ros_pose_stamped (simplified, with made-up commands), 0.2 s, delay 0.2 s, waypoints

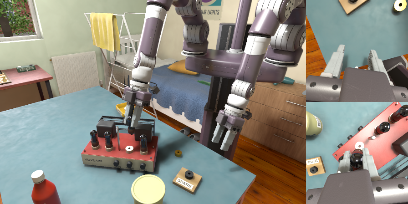R 533 -277 198, 37 -7 -93, -19 -98 0, 24. L 387 33 108, 34 -15 -93, -75 -64 -17, 50. Base. Camera 1017 51 573, -80 -39 -45, -45 90 1
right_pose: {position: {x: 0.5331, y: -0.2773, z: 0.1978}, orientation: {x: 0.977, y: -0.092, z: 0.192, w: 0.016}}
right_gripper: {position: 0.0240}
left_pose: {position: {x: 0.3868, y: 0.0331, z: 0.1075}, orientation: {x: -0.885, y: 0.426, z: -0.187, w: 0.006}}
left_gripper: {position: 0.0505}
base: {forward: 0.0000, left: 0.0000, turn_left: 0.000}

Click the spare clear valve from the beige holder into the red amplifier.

right_pose: {position: {x: 0.5351, y: -0.2787, z: 0.1870}, orientation: {x: 0.977, y: -0.092, z: 0.192, w: 0.016}}
right_gripper: {position: 0.0125}
left_pose: {position: {x: 0.3865, y: 0.0330, z: 0.1073}, orientation: {x: -0.883, y: 0.428, z: -0.190, w: 0.002}}
base: {forward: 0.0001, left: 0.0001, turn_left: 0.001}
